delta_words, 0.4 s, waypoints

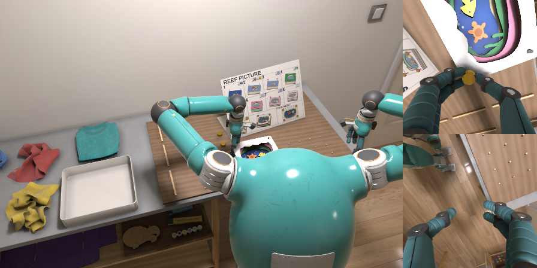R 576 987 901, -1 100 -1, 14 1 99, 49, tips 0 -34 145, 12 32 146, -12 32 146. L 113 1072 1016, 1 100 3, -22 3 -97, 16, tips 0 17 146, 12 -16 146, -12 -16 146. Base. Camera 1174, -3 71 71, 100 4 0

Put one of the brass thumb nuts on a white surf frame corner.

R right 0 open 1t500500500i500499500m500500500 L left 2 down 1 away 1 cw 41 close 15t500487494i500509497m500510497 B500500500
